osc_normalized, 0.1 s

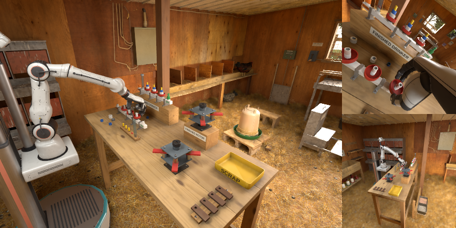R 632 -93 959, 0 0 -100, 100 2 0, 50, tips 21 30 176, 34 101 178, 9 102 179, -14 61 80, -31 59 72. Base. Camera 76 -1236 1522, 56 72 -41, 79 -61 0

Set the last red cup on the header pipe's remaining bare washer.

[0.000, 0.002, -0.012, 0.000, 0.000, 0.000, 0.48, 0.000, 0.000, 0.000, 0.000, 0.000, 0.000, 0.000, 0.000, 0.000, 0.000, 0.000, 0.000, 0.000, 0.000, 0.000, 0.000, 0.000, 0.000]
